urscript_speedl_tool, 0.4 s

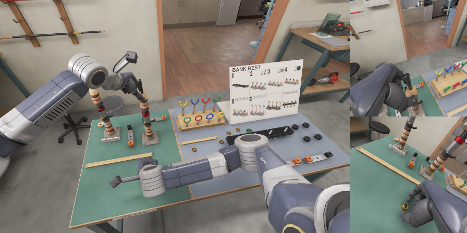R -133 637 285, -17 99 -3, -20 0 98, 15, tips 15 26 124, 15 68 125, 6 44 74, -10 40 66, -21 39 60. L -127 376 491, 46 88 10, 20 0 -98, 14, tips 16 -24 124, 15 -63 126, 7 -44 67, -10 -41 59, -22 -41 54. Base. Head -12 45. Camera 652, 0 71 70, 100 0 0

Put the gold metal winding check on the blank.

speedl(in_tool([0.000, 0.000, 0.000, 0.00, 0.00, 0.00]), a=5) # right
rq_move(234) # right
set_thumb([0.000, 0.017, 0.000]) # right
set_index([0.001, -0.011, 0.000]) # right
set_middle([0.000, 0.000, 0.000]) # right
set_ring([0.000, 0.000, 0.000]) # right
set_little([0.000, 0.000, 0.000]) # right
speedl(in_tool([0.000, 0.000, 0.000, 0.00, 0.00, 0.00]), a=5) # left
rq_move(220) # left
set_thumb([-0.001, 0.020, 0.003]) # left
set_index([-0.002, -0.022, 0.005]) # left
set_middle([0.000, 0.000, 0.003]) # left
set_ring([0.001, 0.001, 0.001]) # left
set_little([-0.003, -0.002, 0.000]) # left
set_base([0.000, 0.000, 0.000])
set_head([0.00, 0.00])
